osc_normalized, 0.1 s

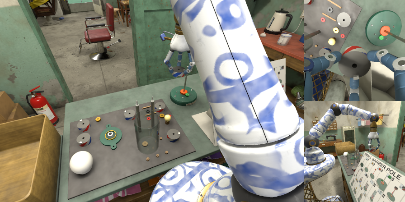R 505 -255 255, -1 1 -100, -28 -96 0, 50, tips 0 -33 146, 29 16 146, -29 17 146. Base. Camera 101 181 589, 61 -44 -66, -59 -80 -1

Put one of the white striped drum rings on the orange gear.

[0.038, -0.174, 0.006, 0.002, -0.003, -0.010, 0.50, 0.000, 0.000, 0.000, 0.000, 0.000, 0.000, 0.000, 0.000, 0.000, 0.000, 0.000, 0.000]
